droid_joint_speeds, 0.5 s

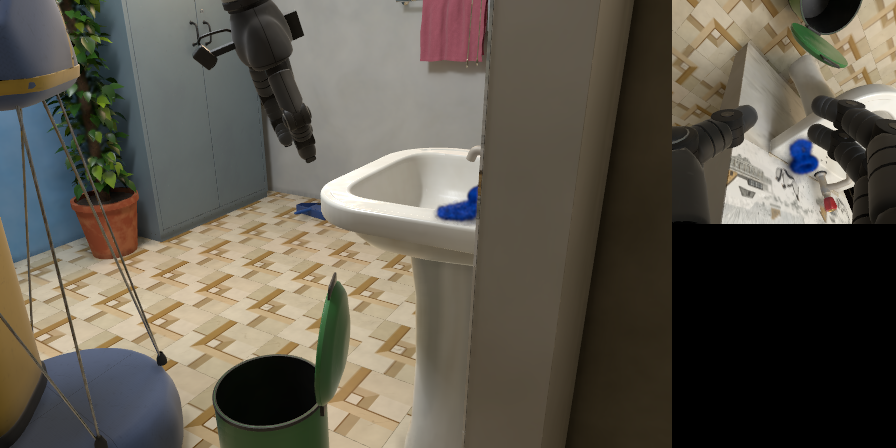R joints 28 90 -30 125 -68 -4 32, 579 -528 941, 30 16 -94, -7 99 14, 50, tips 0 -37 177, 15 35 178, -15 35 178. Torso joints 692. Camera 485 -1233 1084, 18 92 -36, 98 -21 -3

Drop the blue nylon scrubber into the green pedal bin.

[0.32, -0.15, -0.26, 0.05, -0.01, -0.09, -0.07, 0.67, 0.000, 0.000, 0.000, 0.000, 0.000, 0.000, 0.000, 0.000, 0.000, 0.000]
